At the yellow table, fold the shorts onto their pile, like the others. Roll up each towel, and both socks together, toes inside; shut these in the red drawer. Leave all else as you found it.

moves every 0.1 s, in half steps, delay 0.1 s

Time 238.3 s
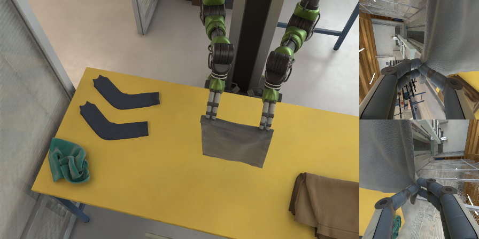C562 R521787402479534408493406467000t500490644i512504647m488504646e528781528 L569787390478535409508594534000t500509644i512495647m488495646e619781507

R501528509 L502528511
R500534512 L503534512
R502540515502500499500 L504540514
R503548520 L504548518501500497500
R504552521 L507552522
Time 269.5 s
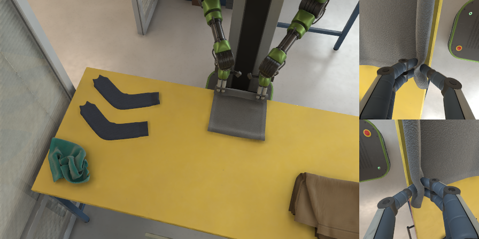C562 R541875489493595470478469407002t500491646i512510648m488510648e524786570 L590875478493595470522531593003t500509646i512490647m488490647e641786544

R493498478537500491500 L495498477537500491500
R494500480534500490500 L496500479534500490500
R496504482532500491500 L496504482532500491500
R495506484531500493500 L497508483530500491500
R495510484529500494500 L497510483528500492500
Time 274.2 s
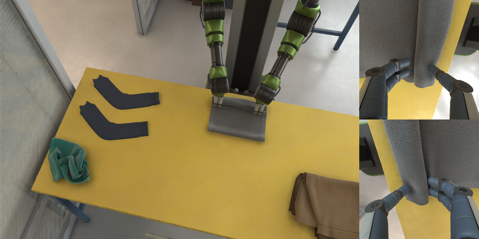C562 R538875475500600498477497403033t500474645i512525647m488524646e528784538 L586876464500600498522502597033t500526645i512475647m488475646e623784516

R501474506490500504500 L503474508490500504500
R503478508492500503500 L504478510492500503500
R503482512491500501500 L502482511492500503500
R504486514491500501500 L502488515492500503500
R504490518492500503500 L504490518492500503500
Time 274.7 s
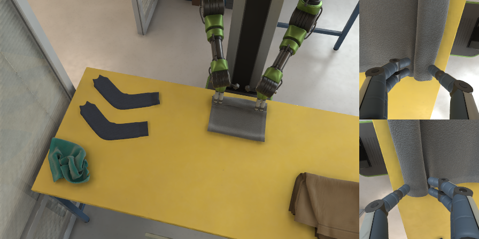C562 R538871476498600492477491403033t500474645i512525647m488524646e528785544 L587872465498600492522509597033t500526645i512475647m488475646e626785522

R507492522492500503500 L507492522494500501500
R507492526494500501500 L506492525494500501500
R507494526496500500500 L506494525494500501500
R505496523496500500500 L505496523
R505498516 L503498517
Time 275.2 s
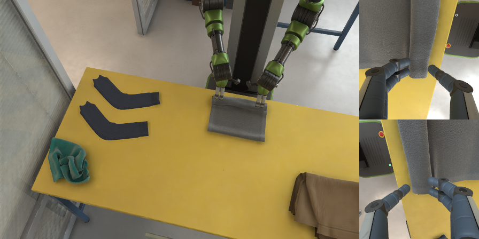C562 R539870481497599487477487404033t500474645i512525647m488524646e527786552 L588870470497599487522513597033t500526645i512475647m488475646e630786528

hold
R500500504
hold
hold
hold
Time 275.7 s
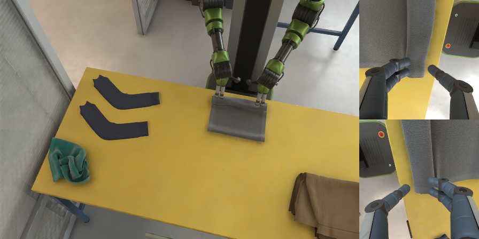C562 R540870482497599486477486404033t500474645i512525647m488524646e527786555 L588870471497599487522514597033t500526645i512475647m488475646e631786530

hold
R502498503
hold
hold
R501498502
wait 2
R500508504 L503506508
R500516504 L505516511
R500524504 L504522514
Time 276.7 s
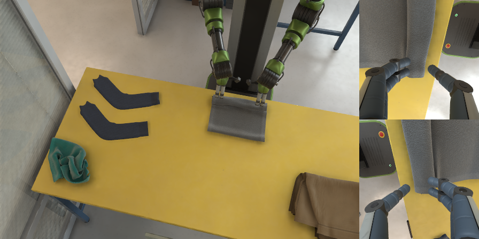C562 R540870482497599486477486404033t500474645i512525647m488524646e527786555 L588870471497599486522514597033t500526645i512475647m488475646e631786531

R500526504500498500500 L502524511498502501500
R500526504 L503524508
R499526503 L500526504
R501526502 L500526504500500500500
R501524502 L499524503
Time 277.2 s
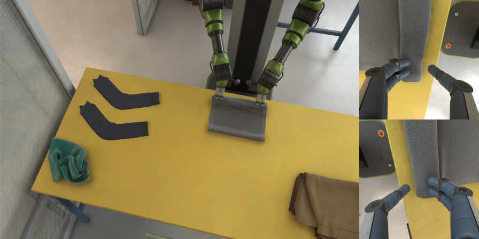C562 R540875483497599486478486403033t500474645i512525647m488524646e527786553 L589875473497599486523514596033t500526645i512475647m488475646e631786531

R501518502 L501518502
hold
hold
hold
hold
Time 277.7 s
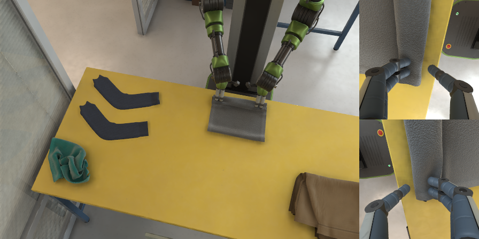C562 R540879483497599486478486403033t500474645i512525647m488524646e528786552 L588879473497599486522514596033t500526645i512475646m488475646e630786530

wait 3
Lm500501501
Ri500499500
hold
Li500501500
Rm500500501 L501500502
hold
hold
R503500508 L501500506
R504500514 L503500512m500500499
R506500525 L504500521
R507500531498502501500 L505500527
R509502532m500500499 L505502527497500499500i500500501
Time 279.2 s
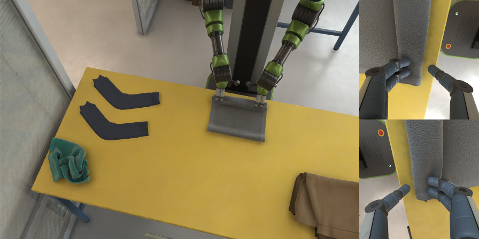C562 R540879485497599486478486403033t500474645i512524647m488524647e527786555 L589879475497599486522514596033t500526645i512476646m488476646e632787532

R507502531496502500500 L506502525496500500500
R506504525492500503500 L507504522491500501500
R506504520486500504500 L504504518486500504500i500501500
R505506516477500505500 L503508517477500505500
R505506516471500506500 L505508516472500508500
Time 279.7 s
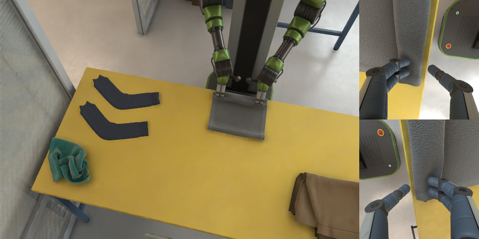C562 R542879490495598480478480405033t500474645i512524647m488525646e526787563 L590879479496598480522520595034t500526645i512475647m488475646e636787538

R502508515468500509500 L505508516468500509500
R502508515468500509500 L505508516468500509500i500502499m500501501
R502508515468500509500 L504508514468500509500
R504508514467500507500 L504508514468500509500
R504508514467498507500 L504508514468500509500
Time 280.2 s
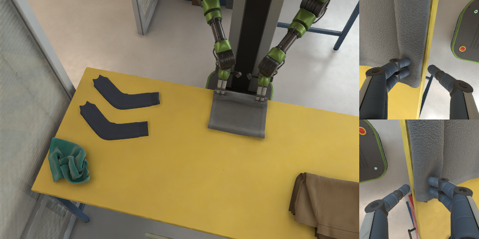C562 R542881492490592461479460411034t500474645i512525647m488525646e523786573 L590881481491591461521540589034t500526645i512475647m488475647e643786546

R504508514467500507500 L504510514468500509500
R504508514468500509500 L502510515466500510500m500502499
R504508514468500509500m500499501 L504510514466502510500
R503510512468500509500 L504510514466502510500
R501510513468500509500 L504510514468500509500
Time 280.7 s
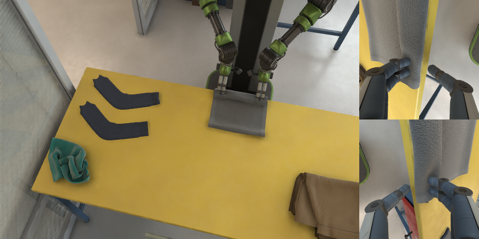C562 R543882494485579440482439423034t500474645i512525647m488525647e517784581 L591882483487579440518562577033t500526645i512475647m488475647e653784550

R503510512467500507500 L503508512468500509500
R503508512467498507500 L502508511468500509500
R503508512468498509500m500498499 L502508511469500507500
R504508510469498507500 L502508511470500509500
R503508508475500506500 L501506509476502508500
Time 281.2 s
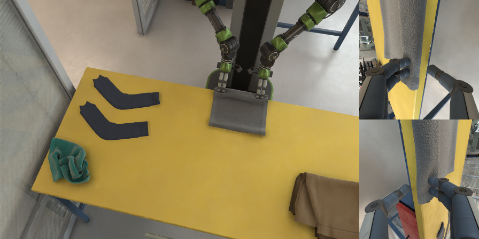C562 R543884497481559422487420442034t500474645i512525647m488525647e508782581 L591884485483559421514580558033t500526645i512475647m488475647e660782546

R501506506480500503500 L501506506482502504500i500502499m500502499
hold
Rm500498499 L499502503494500501500m500502500
R501500502 L501500502
Li500501500
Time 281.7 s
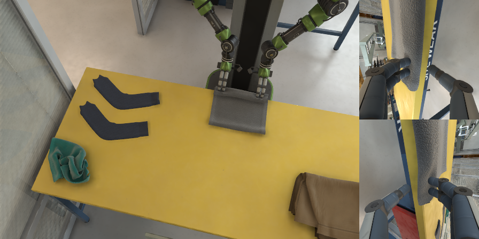C562 R543884497480550416488414451034t500474645i512525647m488525647e506782579 L591884486481550416512586549033t500526645i512476646m488476646e660783544

hold
hold
R500498500t500505500i500494500m500495500 L500498500t500495500i500504500m500506500
R500496500m500496500 Lm500505500
R499496498t500505500m500496500 L499496498t500495500i500504500m500506500
R499496498t500505500i500494499m500495500 L499496498t500495500i500505500m500506499
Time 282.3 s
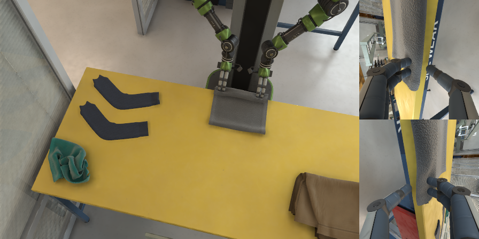C562 R543884497480550416488414451026t500479645i512522647m488522646e506782579 L591884486480550415512587548026t500521645i512478647m488478647e661782544

R499494498t500505500i500493499 L499494498t500495500i500505500m500506499
R499494498t500505500m500495500 L501494497t500495500i500505500m500506499
R499494498t500505500i500494500m500495500 L501494497501500502500t500495500i500505500m500506500
Rt500505500i500494500m500495500 Lt500495500i500506500m500506500
R499496498t500505500i500494500m500494500 L499494498t500495500i500506500m500506500
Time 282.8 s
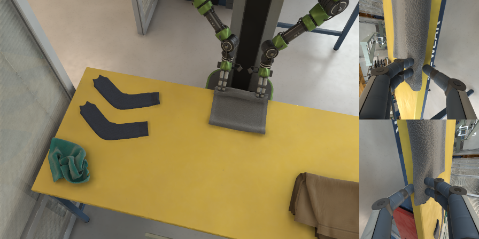C562 R543883497480550416488414451014t500486646i512517648m488517647e506782580 L591883485480550416511587549014t500514646i512483647m488483647e661782544

R499494498t500505500i500493499m500494500 Lt500495500i500506499m500507499
R499494498498498501500t500505500i500492499m500493499 L499494498t500494500i500507499m500508499
R499494498t500506500i500491499m500492499 Lt500494500i500507499m500508499
Rt500504500m500492499 Lt500493499i500507499m500504498
R500498500500500500500t500501499i500495498m500492499 L500498500t500498499i500508499
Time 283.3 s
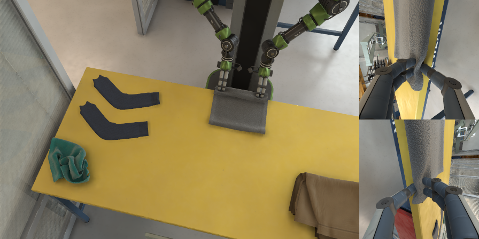C562 R543882496481550415489413451008t500489647i512514649m488514648e506782581 L591882485480550416511587549008t500511647i512486648m488486649e662782545

Rm500490498 Lt500493497i500506497m500508497
Rt500510496i500489496m500491496 Lt500487494i500511495m500513495
Rt500517493i500485494m500488494 Lt500482491i500515493m500517494
Rt500521490i500481492m500484492 Lt500481490i500516493m500518493
Rt500519491 Lt500482491
hold
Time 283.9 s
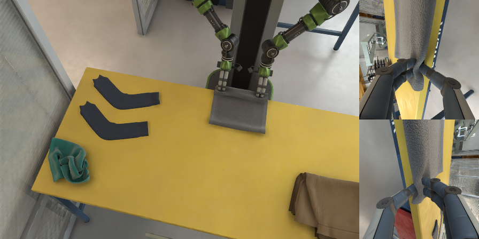C562 R543881496481550415489413451004t500490646i512512648m488512648e506782581 L591881485480550416511587549004t500508646i512487647m488487648e662782545

hold
R500496500506500499500 L501496497506500499500
R499492498513500499500 L501492497514500496500
R499484494523502495500 L500484493524500492500
R497480492531502493500 L499480491530500491500
R497476488537500491500 L497478488536500489500
R498476485539500490500 L497478488539500490500
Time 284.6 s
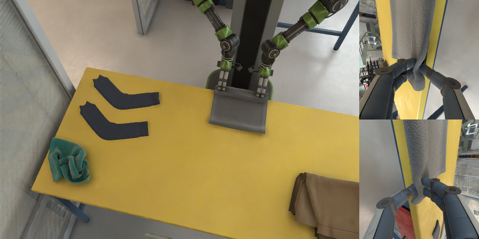C562 R543880496481559422487419442004t500490646i512511648m488512648e508782584 L591880484482559422514580558004t500508646i512488647m488487647e661782549

R497476483539500490500 L495478484540500492500
R497478480539500490500 L494478483540500492500
R494482480540500489500 L494480480540500492500
R495484477540500489500 L492482476540500489500
R494486475541500491500 L494486475540500489500
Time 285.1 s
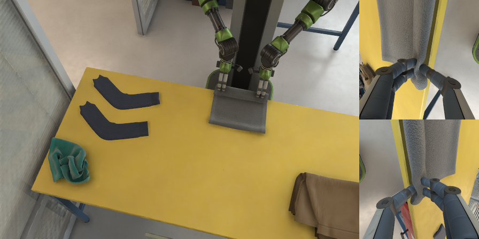C562 R542876493486580441482440422004t500490646i512511648m488511647e517783583 L590876482486580442518560578004t500509646i512488647m488488647e653783552

R494488475540500492500i500484493 L493490474540500489500
R493492474540500492500 L493494474540500489500
R493496474541500491500 L493496474540500489500
R495498473541502491500 L493496474540500489500
R493498474541502491500m500485494 L495498473540498489500
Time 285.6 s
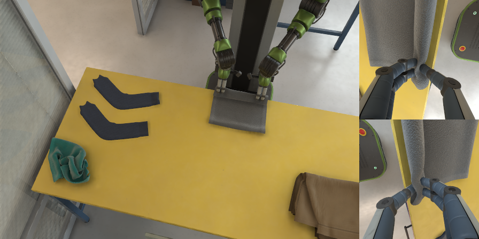C562 R541874488492594467479466408004t500489646i512510647m488511647e524786570 L589874477492594467522534592003t500509646i512489647m488489647e640786542

R493498474539500490500 L493498474539498490500
R492500476537500491500 L494500475537500491500
R493502478534500490500 L495502477534500490500
R494506480532500491500 L496506479532500491500
R496510482529500494500 L496510482528500492500
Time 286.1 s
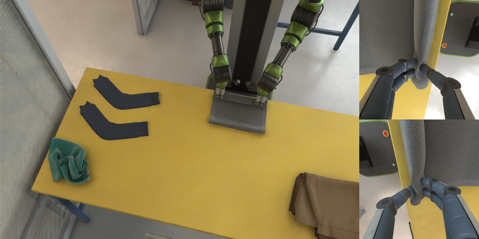C562 R540875483499600496477496403004t500489647i512510647m488510647e528785545 L588875471499600497523503597003t500509646i512489646m488489647e626785522

R497512483527500495500 L497512483526500493500
R496512486521500496500 L497512488520500494500
R496510490516500495500 L499510491517500497500
R498506497
R500502500504500500500
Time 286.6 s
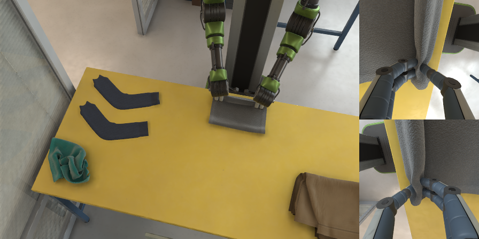C562 R539877480502599512478512403004t500489647i512510647m488510647e529782532 L587877468503599512523487597003t500510647i512490646m488490646e620782510

hold
hold
hold
L501504502
hold
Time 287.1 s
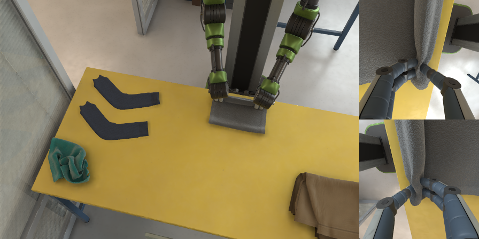C562 R539877480503599514478514404004t500489647i512510647m488510647e529782530 L587877468503599514522485596003t500510647i512490646m488490646e619781508

hold
R499500503 L501498502
hold
hold
hold
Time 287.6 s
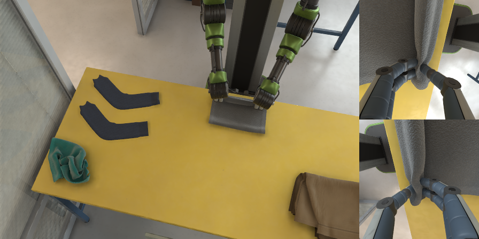C562 R539877480503599514478514404004t500489647i512510647m488510647e529782530 L587877468503599514522485596003t500510647i512490646m488490646e619781508

L501498502
hold
L501500502
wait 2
Rt500517492i500487495m500488495 L501502502t500484492i500511496m500512496
Rt500504496i500498498m500498498 L502504503t500496496i500501498m500501498
Rt500490498i500510499m500510499 L502506503t500511499i500490500m500490500
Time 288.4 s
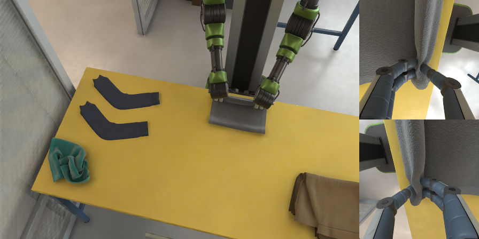C562 R539877480503599514478514404004t500489647i512510647m488511647e529782530 L587876468503599514522485596003t500510647i512490646m488490647e619781509

Rt500486499i500514499m500514499 Lt500515499i500486500m500486500
Rt500486500i500515500m500514500 Lt500516500i500486501m500486501
Rt500490500i500509500m500508500 Lt500512500i500492501m500492500
Rt500497500i500503500m500503500 Lt500504500i500497500m500497500
Lt500499500
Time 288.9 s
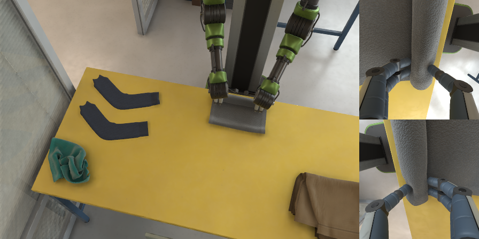C562 R539877480503599514478514404035t500473645i512525646m488525646e529782530 L587877468503599514523485596036t500528645i512475647m488475647e619781509

Rt500504499i500497499m500497499 Li500501500m500501500
Rt500510497i500492498m500493498
R500498500t500515495i500488497m500489497 L500498500
R500496500
R499496498t500505500i500496500m500495500 L499496498497500499500
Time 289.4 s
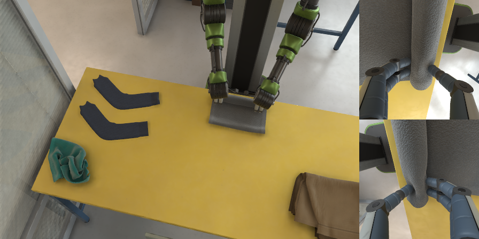C562 R539877479503599514478514404016t500484642i512517644m488517644e529782530 L587877468503599514523485596033t500526645i512476647m488476647e619781508

R499496498497500499500t500499502m500499501
R499498498t500497502i500501501m500501501 L499498498
R499498498t500498502i500501501m500501501 L499498498498500501500
R499498498t500498501m500501501 L501498497
R500498496498500501500t500498501i500501501m500501501 L500498496497500502500
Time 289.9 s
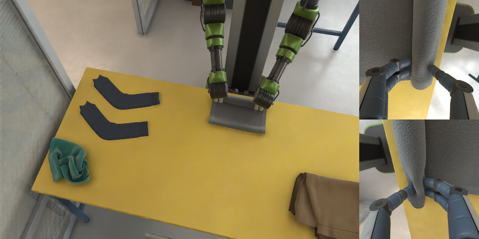C562 R539877479503599513478513403015t500484643i512516645m488516645e528782530 L587877468503599513523487597033t500526645i512476647m488476647e619781509

R500498496 L500500496
R499500494496500500500 L499500494496500500500
R496500490496500500500t500499501 L498498489496500500500
R496498486494500501500t500499501i500501501m500501501 L496498486494500501500
R497498483492500503500i500501500 L495498484492500503500
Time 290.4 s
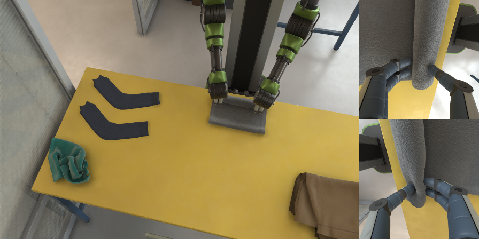C562 R538877477503599511478512403018t500482645i512517646m488517646e528782530 L587877466503599511523489597033t500526645i512476647m488476647e619781509

R497498483491500501500 L497498483491500501500
R498498485489500502500i500499500m500499500 L498498485491500501500
R498498489489500502500 L498498489489500502500
R499496494490500504500 L499496494490500504500
R500490500490500504500 L500490500490500504500
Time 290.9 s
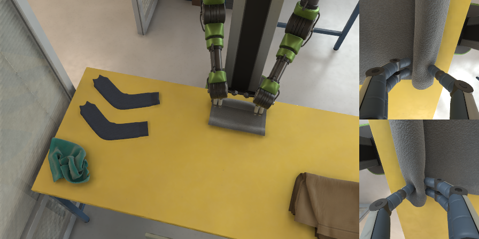C562 R538877474501600505477505403020t500481645i512517646m488518647e528782530 L586877462502600505523495597033t500526645i512476647m488476647e619782509

R499482503489500502500 L499482503489500502500
R500474504489500502500t500501500 L501476506489500502500
R501474506489500502500 L503474508489500502500
R503476508490500504500 L503474508489500502500
R503480512490500504500m500499500 L502480511490500504500
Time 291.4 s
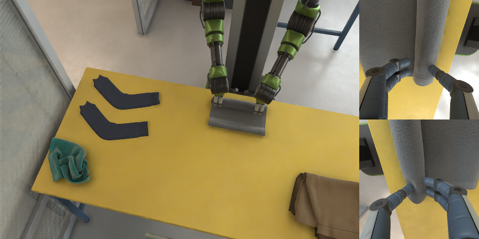C562 R538873473500600498477498403019t500481645i512517646m488518647e528784537 L586873462500600498523502597033t500526645i512476647m488476647e622784515

R504484514490500504500t500493500i500508500m500507500 L504484514490500504500
R504488518491500501500 L504488518490500504500
R505490523491500501500 L506490525492500503500
R506492529491500501500 L506492529492500503500
R510494534492500503500 L508494535492500503500
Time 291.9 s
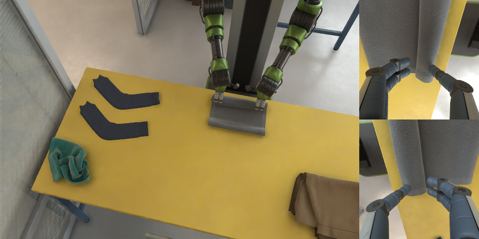C562 R538870476498600491478491403031t500475645i512524647m488524647e528785546 L586870465498600491523510597033t500526645i512476647m488476647e626785523

R509496532494500501500 L509496532494500501500
R508496528494500501500 L506496529494500501500
R506498520 L506498520
hold
hold
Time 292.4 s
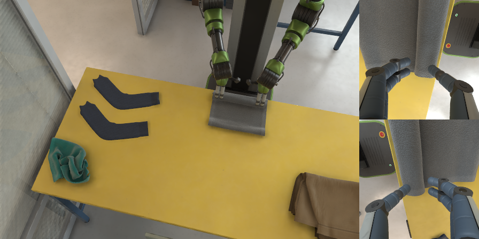C562 R540869482497599486478486404033t500475645i512525647m488525647e527786554 L588869471497599486523514596033t500526645i512476647m488476647e631786530

hold
hold
R501502509 L502502511
R503506517 L504506518
R505510523 L506510525
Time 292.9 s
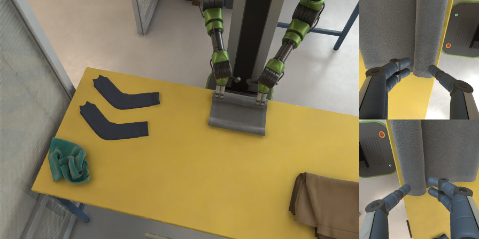C562 R540869483497599486478486404033t500475645i512525647m488525647e527787556 L588870472497599486522514596033t500526645i512476647m488476647e632787532

R506514525 L507512526
R505516523 L507514526
R506518520 L505516523
R505520516 L504518518
R503520512 L504520514502500499500
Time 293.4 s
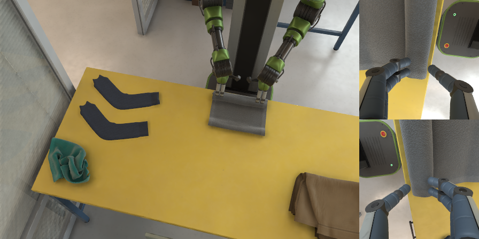C562 R541872487497599486478486404033t500475645i512525647m488525647e527787558 L589872476497599486522514596033t500526645i512476647m488476647e633787534

R501522506 L503522508
R502522503 L500524504
R501522502 L499524503
R501520502 L501520502
L501512502
